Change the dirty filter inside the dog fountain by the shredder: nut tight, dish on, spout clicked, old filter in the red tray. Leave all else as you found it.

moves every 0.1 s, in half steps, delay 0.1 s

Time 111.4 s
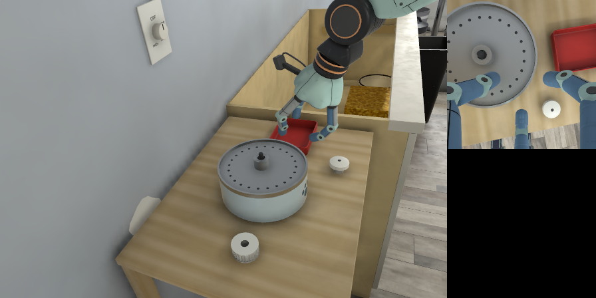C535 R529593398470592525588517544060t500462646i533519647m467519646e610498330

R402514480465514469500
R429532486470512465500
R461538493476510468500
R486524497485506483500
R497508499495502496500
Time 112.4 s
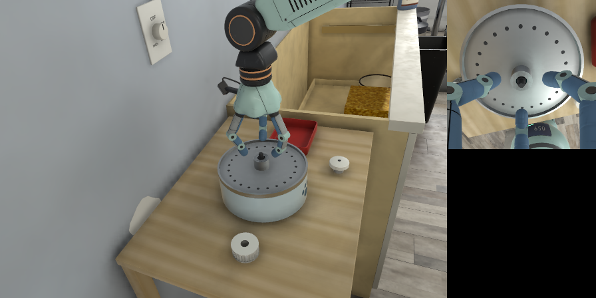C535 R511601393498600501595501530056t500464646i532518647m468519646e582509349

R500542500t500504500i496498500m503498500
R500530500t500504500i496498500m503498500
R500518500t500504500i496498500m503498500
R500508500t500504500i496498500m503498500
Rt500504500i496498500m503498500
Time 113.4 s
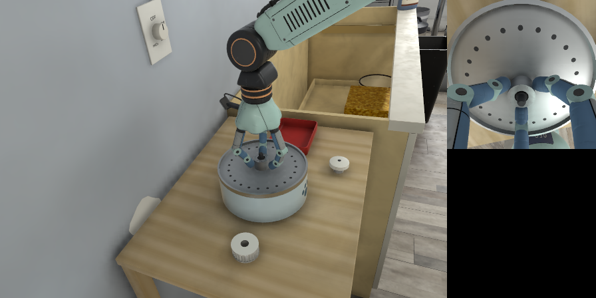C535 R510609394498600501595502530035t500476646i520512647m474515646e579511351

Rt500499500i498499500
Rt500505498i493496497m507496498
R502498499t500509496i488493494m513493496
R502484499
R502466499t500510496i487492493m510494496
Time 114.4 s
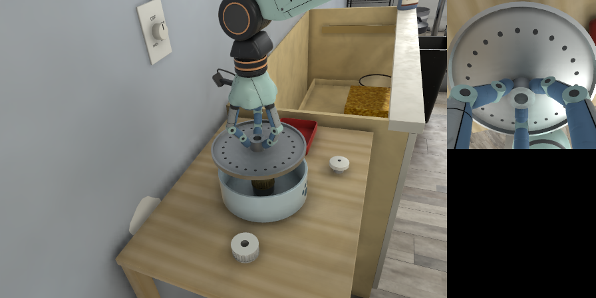C535 R507593391498600501595502530026t500481645i516509646m479512645e582509348

R422474451499504498500t500516492i478488487m520488489
R418492449499504498500t500518491i476487485m523486487
R414506446500506500500
R417518447501506502500
R420530448501506502500m523487487
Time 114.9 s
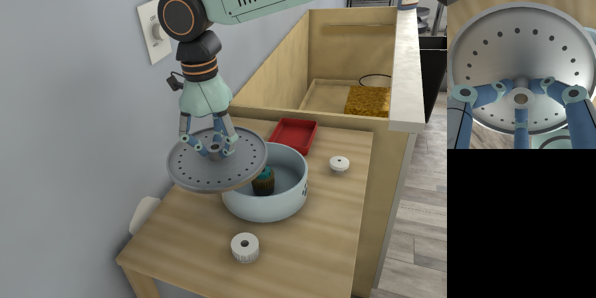C535 R485589377499600501597501526025t500481645i516509645m479512645e569516348

R427546453498506501500
R432558457498506501500
R442570465
R455580471501504502500
R469588479501506502500
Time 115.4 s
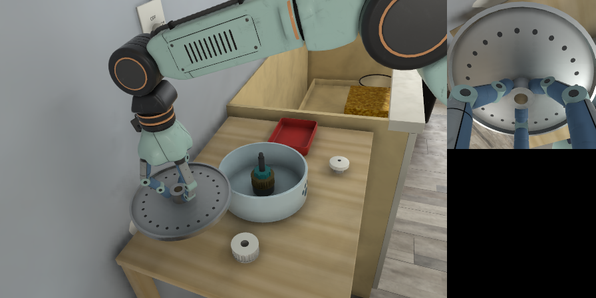C535 R467605366499600501598501521025t500481645i516509645m479512645e553529346

R480588486498506501500
R489574493498504501500
R495556499501504502500
R500538500501504502500
R502524499500504500500
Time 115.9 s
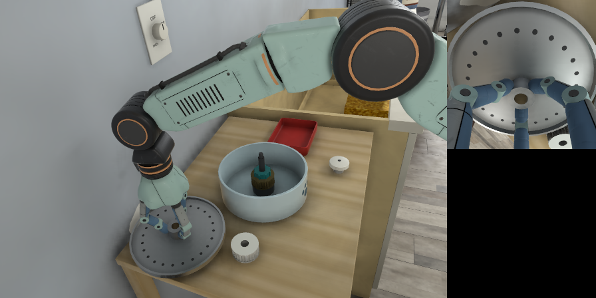C535 R463625363499600501599501516025t500481645i516509645m479512645e546537345

R500510500
R500504500
hold
Ri476489486m523486487
Rt500514494i481491490m518489491
Rt500505498i493497497m506496497
Rt500499500i501500500m499500500
Rt500497500i503501500m498501500
Rt500495500i504502500m496502500
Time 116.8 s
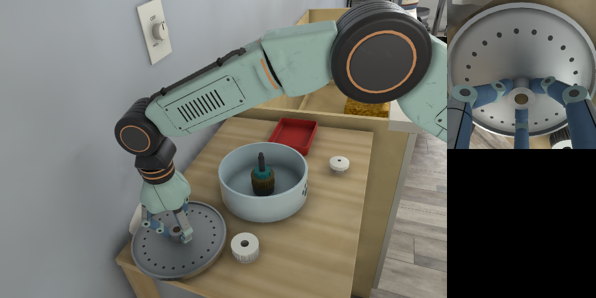C535 R463627363498600501599502515027t500480646i517510646m478513645e545538346

Rt500481500i518511500m484509501
Ri516510500m484509501
Rt500487500i512508500m491505501
Rm499501500
Rt500499501
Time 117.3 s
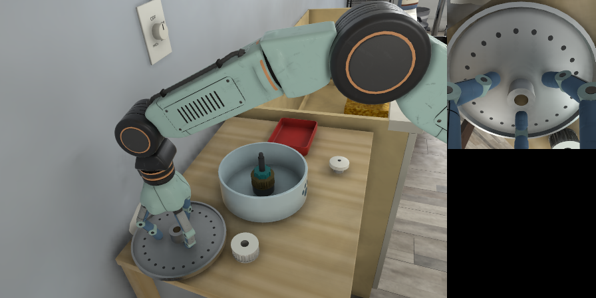C535 R463627363499600501599501515063t500461646i533519646m463521646e545538346

R500496500
R500476500
R504454502500500504500
R522436513503504517500
R542424524507510531500
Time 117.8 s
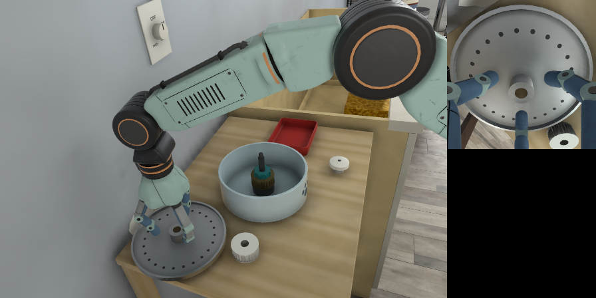C535 R463622363497600501599503515064t500460647i534520646m465520646e547536345

R559422532511514542500
R568428536513518548500
R573434540511520545500
R576442541509520534500
R575450544505520520500
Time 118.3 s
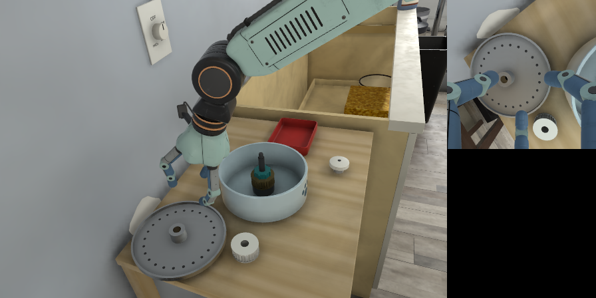C535 R477602372461591513592539504064t500460647i534520646m465520646e578509342

R574456546499520505500
R577466552492520486500
R581480554484520470500
R576504553480518458500
R566526549475518454500
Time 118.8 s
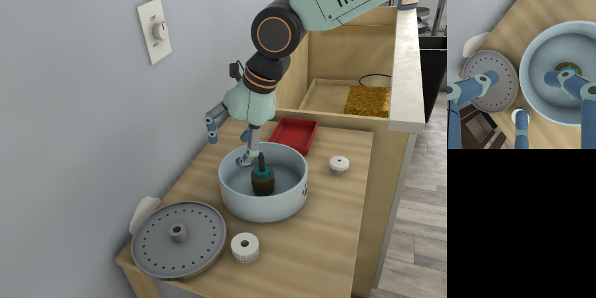C535 R499591386464592517591538485064t500460647i534520646m465520646e595502340

R544538534476516456500
R523538519478512464500
R509526507487506478500
hold
R500500500
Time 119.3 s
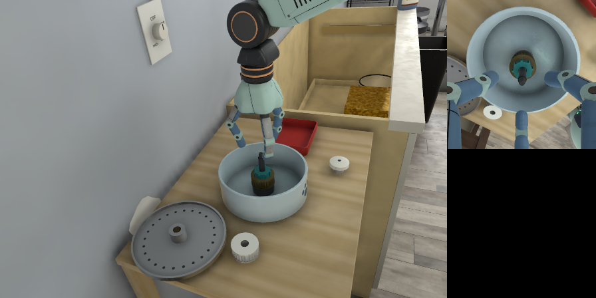C535 R511599393497600501595503469064t500460647i534520646m465521646e582509349

hold
R498504501t500505500i496498501m504498501
R498524501
R501548502t500505500i496497500m504498500
R501564502t500505500i495497500m504497500
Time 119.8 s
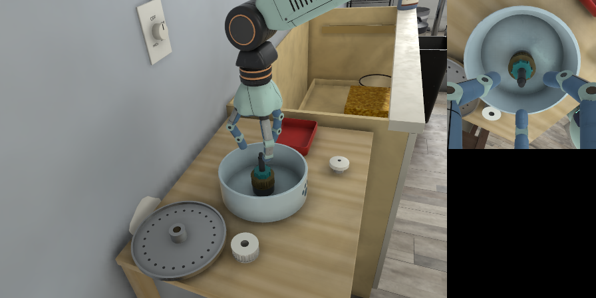C535 R511601393498600501595502469058t500464647i532519647m467519647e581509349

R500568500t500505500i495497500m505497500
R500552500t500505500i495497500m504497500
R500530500t500505500i495497500m504497500
R500514500t500505500i495497500m505497500
Rt500505500i495497500
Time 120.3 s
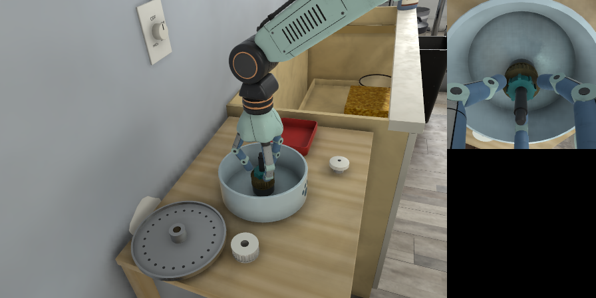C535 R511616394498600501595502469044t500471647i525515647m473515647e577512352

R500500500t500505500i495497500m505498500
Rt500500499i495497500m505497500
Rt500502499i498499499m502499499
Rt500520491i477486486m523486487
Rt500537478i459477465m541477466
Rt500546465i452472446m549473448
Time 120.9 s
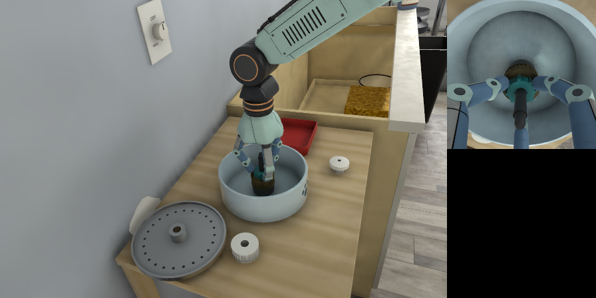C535 R511616394498600501595502469033t500475647i520512647m478512646e577513352

Rt500544466
Rt500543467i453472447m547474450
R501500502500488500500t500542468
R503500501500470500500
R502500499500438500500
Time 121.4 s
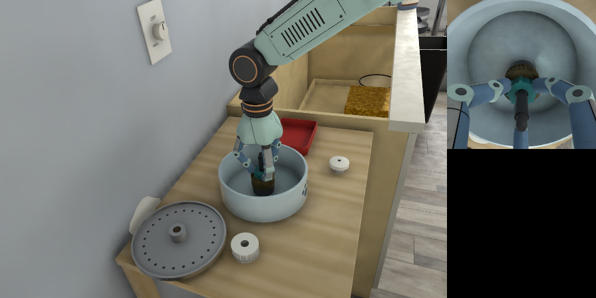C535 R510617394498600501597502476030t500477645i519513645m479511645e577513352

R502500499500410500500
R503500501500400500500
R503500501502396499500
R503500501502396499500
R503500501500394500500
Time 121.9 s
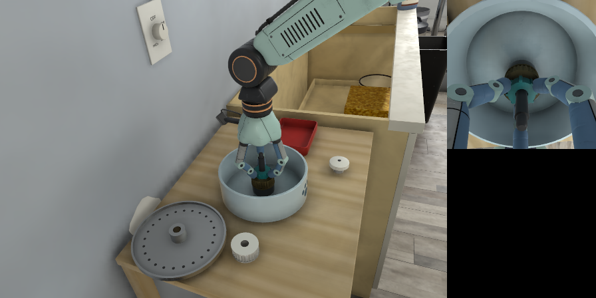C535 R510617393499600501582500557030t500477645i519513645m479510645e576513352

R501500502500396500500i454470448m548476451
R501500502500394500500
R501500502500396500500
R501500502500394500500
R501500502500394500500
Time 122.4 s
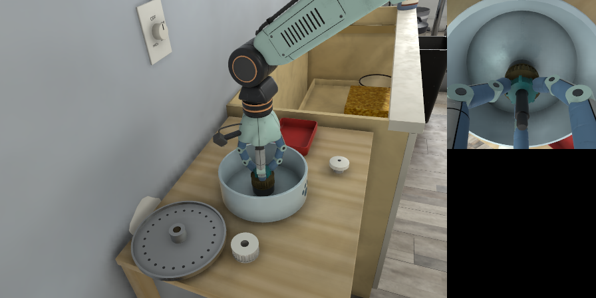C535 R511617393499600501499499600030t500477645i520512645m480511645e576513352

R501500502500396500500
R499500503500396500500
R499500503500396500500
R500500500500396500500
R500500500501398502500
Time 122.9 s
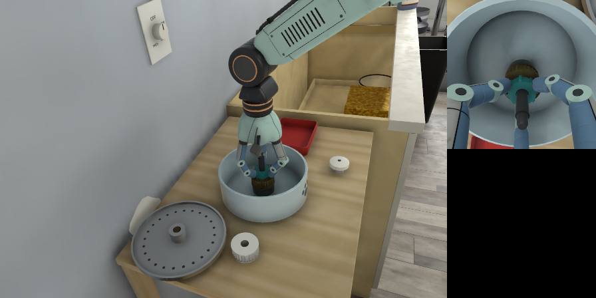C535 R511617393499600501416499554030t500478645i520512645m480512645e577513352

R498500501500396500500
R498500501500396500500
R500500500500396500500
R500500500500396500500
R500500500500396500500
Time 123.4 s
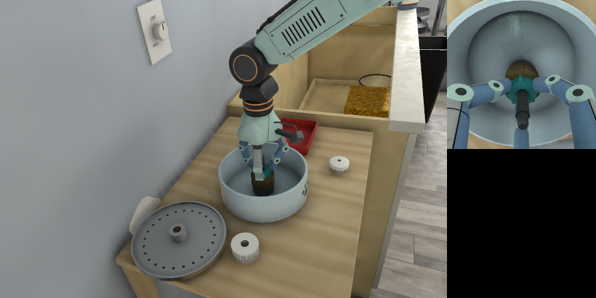C535 R511616394498600501408499461030t500478645i520512645m480512645e577513352

R500500500501396502500
R499500498501396502500
R499500498502398499500
R500500500502398499500
R502500499500394500500
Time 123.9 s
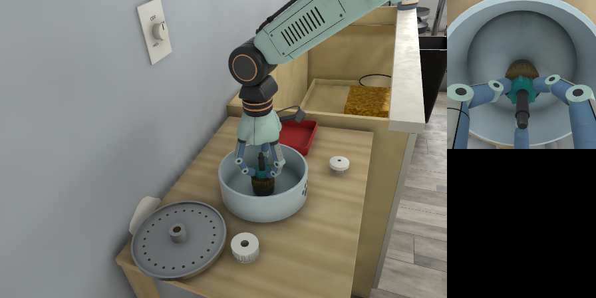C535 R511616394499600501480501402030t500478645i520512645m480512645e577513352

R502500499500394500500t500541470m548475451
R502500499500398500500
R502500499500416500500
R502500499501438502500
R502500499501466502500
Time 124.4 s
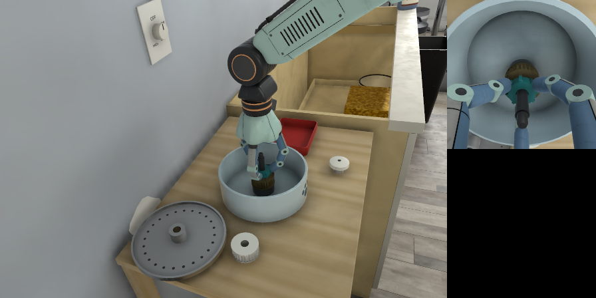C535 R510616394499600501563501423030t500478645i520512645m480512645e577513352

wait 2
Rt500533479i460474464m541479466
Rt500512495i483489492m517492492
Rt500499500i501500500m499500500
Rt500497500i502501500m498501500
Rt500496500i504502500m497502500
Rt500494500i506504500m495504500
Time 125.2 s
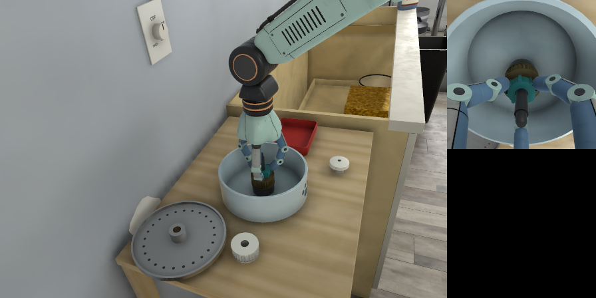C535 R511616393498600501570502429035t500474646i522513646m477513646e577513352

Rt500493501i506504501m494504501
Rt500496501m496503501
R500500500500504500500m498501501
R500498500500524500500
R500498500500550500500
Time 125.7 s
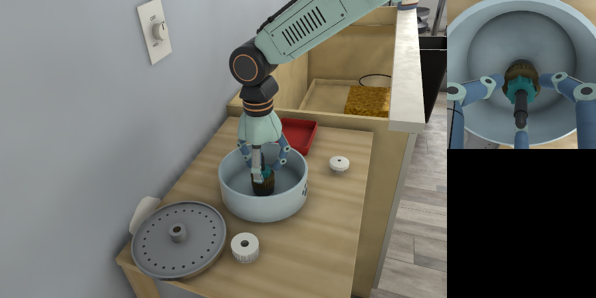C535 R511616393498600501570502428049t500467646i528517647m472517647e577513352

R498498501499578498500
R498498501499600498500
R500498500500608500500
R501500497500610500500
R501500497498610501500
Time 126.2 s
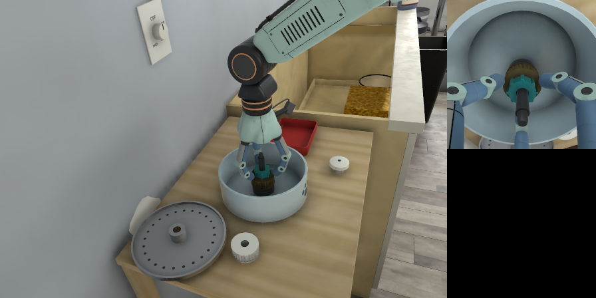C535 R510616394498600501501501400049t500467646i528517647m472517647e577513352

R500500500498608501500
R501500502500608500500
R500500500499610498500
R498500501499608498500
R498500501500610500500
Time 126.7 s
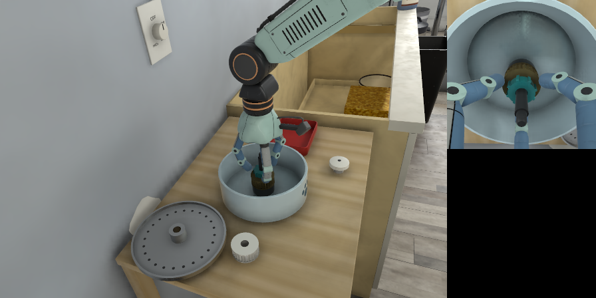C535 R511616393498600501415499447049t500467646i528517647m472517647e577512352

R500500500500610500500
R502500499498612501500
R500500500498610501500
R500500500500608500500
R500500500500608500500
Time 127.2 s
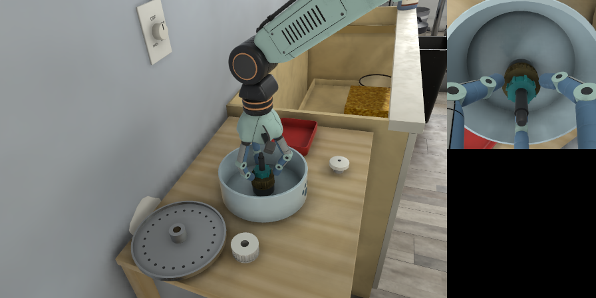C535 R510616393498600501412498547049t500467646i528517647m472517647e577512352

R500500500500610500500
R500500500498612501500
R500500500498610501500
R500500500499608498500
R500500500499610498500
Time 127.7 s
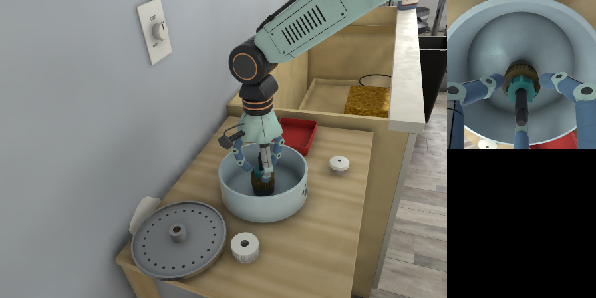C535 R510616393498600501495499600049t500467646i528517647m472517647e577512352

R500500500500610500500
R500500500500610500500
R500500500500612500500
R500500500500612500500
R500500500500610500500
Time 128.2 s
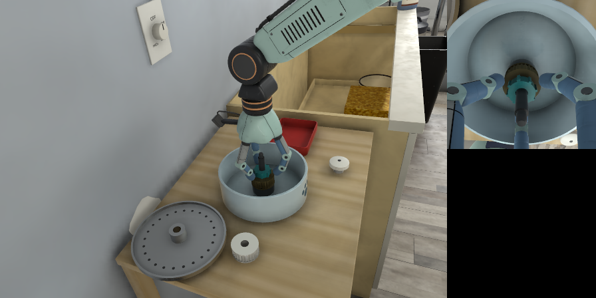C535 R510616393499600501583501556049t500467646i528517647m472517647e577513352

R500500500500606500500
R500500500500588500500
R500500500500566500500
R500500500500536500500
R500500500500512500500
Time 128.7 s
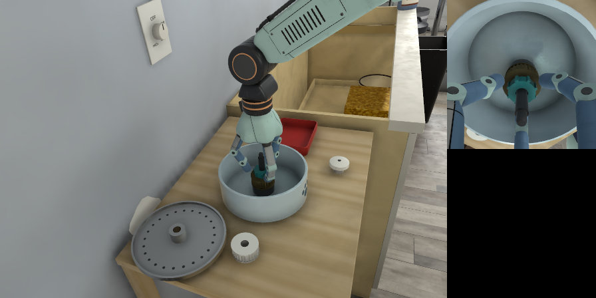C535 R510616394498600501596502472049t500467646i528517647m472517647e577513352

hold
hold
Rt500505500i495497500m505497500
hold
Ri495497500m505497500
Rt500505500i495497500m505497500
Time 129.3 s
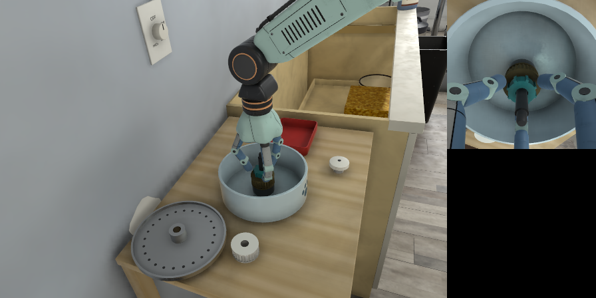C535 R510616394498600501594502467042t500471646i526515647m475515647e577513352

Ri495497500m505497500
Rt500504500i499499499m505497499
Rt500508497i488493495m511493495
Rt500526487i467481478m533481478
Rt500534479i458476466m541476466
hold
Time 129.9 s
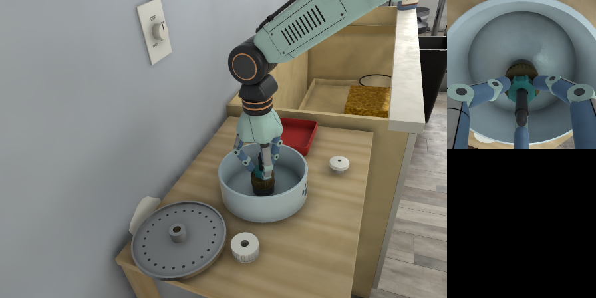C535 R510616394498600501594502467032t500476646i522512646m479512647e577513352

R500500500500486500500i460478468m540477467
R501500497500462500500t500531481i460479468
R501500497500434500500
R502500499500410500500t500533479i458478465m541476464
R502500499500394500500t500536475i455476458m545474457
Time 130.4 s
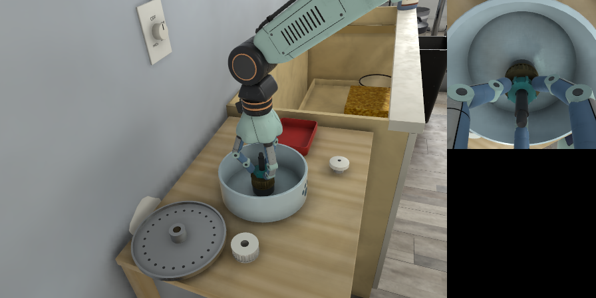C535 R510616394498600501600502494030t500477645i521511646m480512646e577513352

R502500499500390500500t500540470i453474451m547472449
R502500499500390500500t500541468i452474448m548472446
R502500499501390502500t500541469
R502500499501390502500
R503498501500388500500
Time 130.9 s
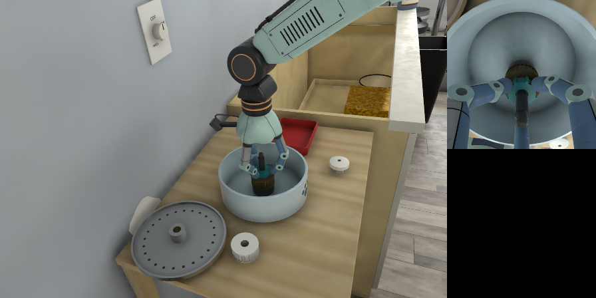C535 R510616393498600501559500581030t500478645i520511646m479512646e577513352

R501498502500390500500
R501498502500390500500
R501498502500390500500
R501498502500392500500
R501498502501392502500
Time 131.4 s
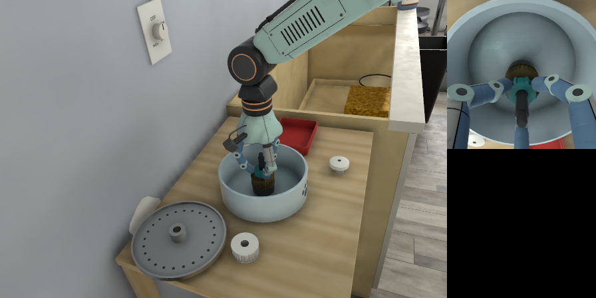C535 R510616393499600501459499591030t500478645i520511646m479512646e577513352

R499498503501390502500
R499498503500390500500
R499498503500392500500
R498498501500388500500
R498498501500392500500
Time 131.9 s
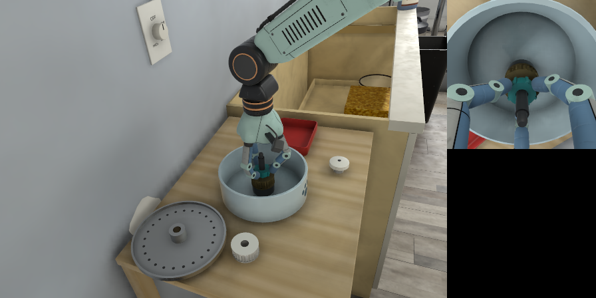C535 R511616393499600501401498512030t500478645i520511646m480512646e577512352

R498498501500392500500i451475449
R498498501500392500500
R497498499500390500500
R497498499501390502500
R497498499501390502500
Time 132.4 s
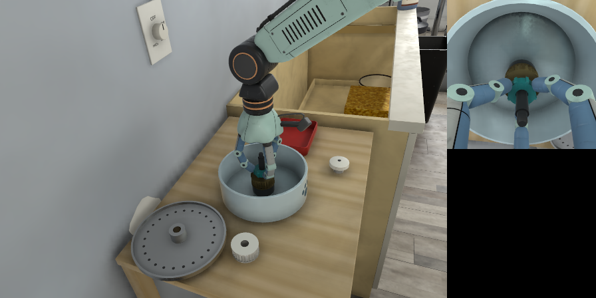C535 R511616394499600501438500421030t500478645i520512646m479512646e577512352

R497498499500390500500
R496498498500390500500
R498498497500390500500
R498498497501400502500
R498500497501420502500
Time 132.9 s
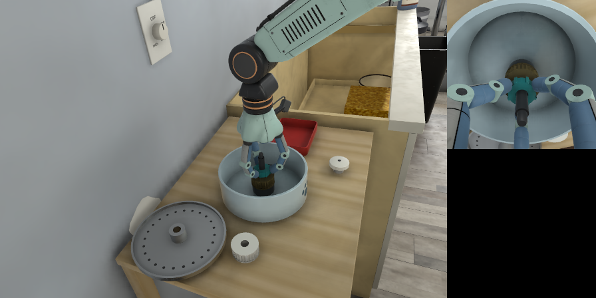C535 R511615394499600500536501407030t500478645i520512646m479512646e577513352

R500500496500448500500
R500500496500476500500
hold
hold
Rt500532479i458478465m542476463
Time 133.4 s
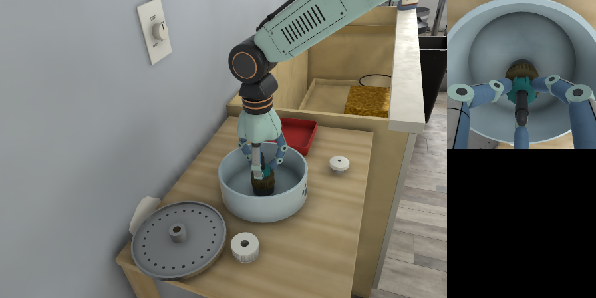C535 R511615394498600500571502430030t500478645i520512646m479512646e577512352

Rt500512495i483491492m518490492
Rt500499500i501500500m499500500
Rt500497500i502502500m498502500
R499500498t500496500i503503500m496503500
Rt500493500i506504500m494504500
Rt500492501i506505500
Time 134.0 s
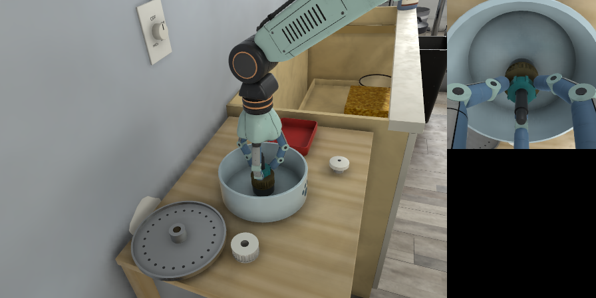C535 R511615394498600500571502429037t500474645i524513646m477513646e577512352

Rt500496501i504503500
R500500500500504500500i501501500
R500500500500520500500
R500500500500540500500
R500500500500562500500
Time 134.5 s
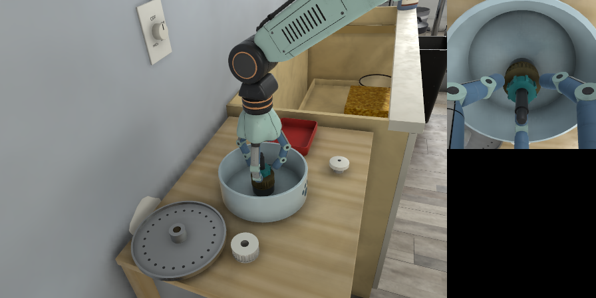C535 R510615393498600500566502425049t500468646i528517646m472517647e577512352

R500498500499576498500
R500498500499584498500
R501500502500586500500
R500500500500584500500
R500500500500582500500
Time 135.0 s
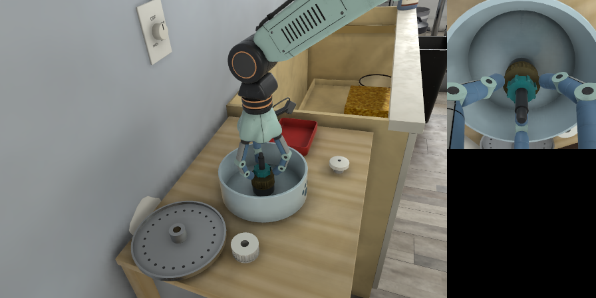C535 R510615394498600501503501400049t500468646i528517646m472517647e577512352

R500500500500568500500
R500500500500552500500
R500500500500528500500
hold
hold
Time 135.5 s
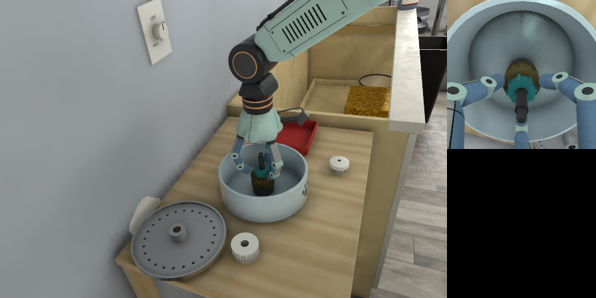C535 R511615394498600501450500413049t500468646i528517646m472517647e577512352

Rt500505500i497498500m504497500
hold
Ri497498500m504497500
Rt500505500i497498500m504498500
Ri497498500m504498500
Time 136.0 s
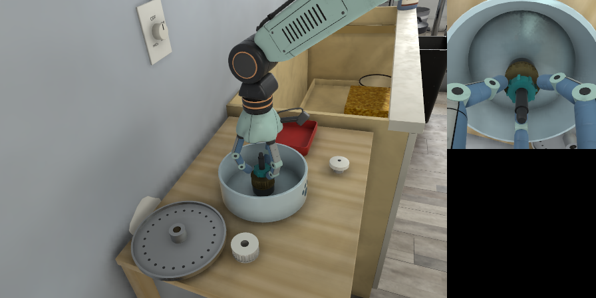C535 R510615394498600501450500413041t500472646i526515646m475514647e577512352

Rt500499500i497498500m504498500
Rt500499500i497498500m504498500
Ri496498501m500500499
Rt500508498i492495497m509495496
Rt500523490i474485485m527485484
R500500500500498500500t500531483i465480473m537479473
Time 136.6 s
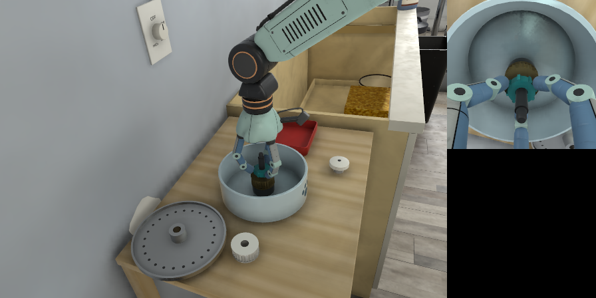C535 R510615393498600501450500413034t500475647i521512647m479512646e577512352

R500500500500482500500t500533480i461478468m540478468
R502500499500460500500
R502498499500440500500
R502498499500424500500t500533479i461476466m542479465
R502498499500416500500t500536475i458474459m545477458
